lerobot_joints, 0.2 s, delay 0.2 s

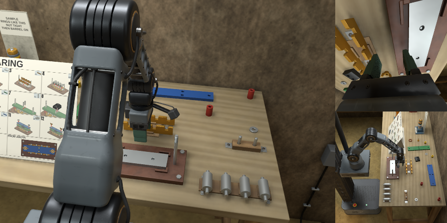R joints 0 32 108 -1 40 -88, 498 -1 915, 0 -2 -100, -100 1 0, 54. Torso joints 526. Base. Camera -189 -148 1522, 80 8 -60, 13 -99 3
{"j1.pos": -0.2, "j2.pos": 31.7, "j3.pos": 108.3, "j4.pos": -1.3, "j5.pos": 40.2, "j6.pos": -88.4, "grip.pos": 57, "t1.pos": 526.5, "forward.pos": 0.0, "left.pos": 0.0, "turn_left.pos": 0.0}

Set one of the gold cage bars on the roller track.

{"j1.pos": 0.6, "j2.pos": 40.5, "j3.pos": 92.3, "j4.pos": -0.6, "j5.pos": 47.1, "j6.pos": -89.8, "grip.pos": 31, "t1.pos": 526.5, "forward.pos": 0.0, "left.pos": 0.0, "turn_left.pos": 0.0}
